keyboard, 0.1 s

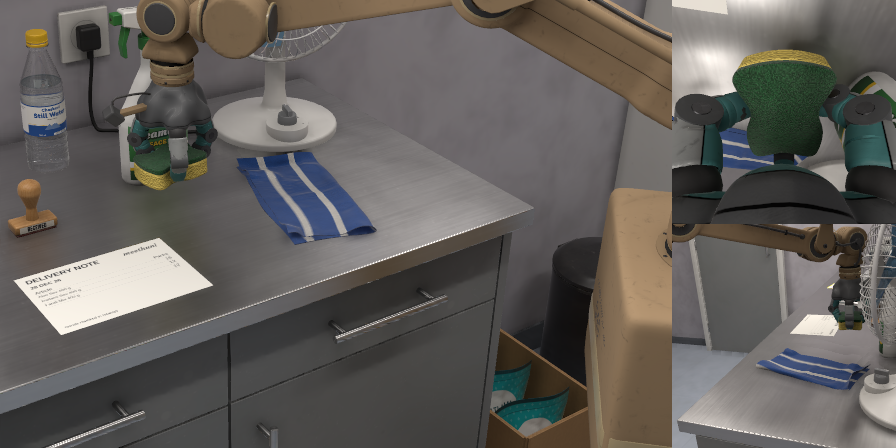R -205 689 1444, 0 100 0, -23 0 97, 50, tips 0 -35 119, 31 18 119, -30 17 118. Camera 770, 2 48 88, 100 -3 0

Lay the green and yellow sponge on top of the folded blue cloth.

> d21 r1 w2 q9 x15
